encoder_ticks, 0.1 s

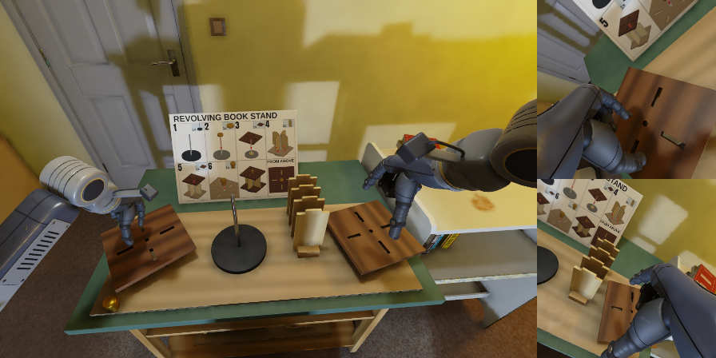R joints 73 89 -53 121 86 -91 50, 406 -229 285, 0 17 -99, 100 1 0, 72, tips 15 -12 123, 15 105 124, 6 44 74, -10 40 67, -22 39 60. L joints 57 66 -68 97 49 -91 26, 516 299 124, -17 10 -98, -99 -2 17, 36, tips 15 -10 125, 16 -78 125, 6 -44 73, -10 -40 65, -21 -39 59. Torso joints 533. Base. Camera 118 -6 604, 76 -5 -64, -7 -100 0
2873,3057,1447,3427,3032,1012,2614,72,15,-12,123,15,105,124,6,44,74,-10,40,67,-22,39,60,2697,2800,1270,3157,2602,1010,2345,36,15,-10,125,16,-78,125,6,-44,73,-10,-40,65,-21,-39,59,533,0,0,2048

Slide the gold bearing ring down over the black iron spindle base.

2874,3055,1445,3429,3029,1013,2614,72,15,-12,123,15,106,124,6,44,74,-10,40,67,-21,39,60,2657,2841,1278,3005,2618,1036,2263,34,15,-8,125,16,-86,125,6,-44,75,-10,-40,66,-21,-39,60,535,0,0,2048
